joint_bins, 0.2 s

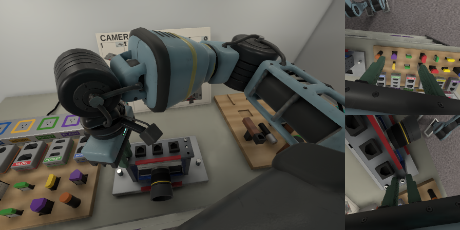R joints 122 16 -81 112 -85 98 -140, 396 -10 147, 0 0 -100, -83 55 0, 17. L joints 155 62 -93 125 -61 103 -139, 367 272 270, 0 0 -100, 42 91 0, 70. Torso joints 365. Base. Head -27 47. Camera 201 -36 466, 61 -31 -73, -45 -89 0

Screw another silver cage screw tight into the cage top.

131 129 124 128 130 124 196 0 128 128 128 128 128 128 128 162 129 128 128 128 128 128
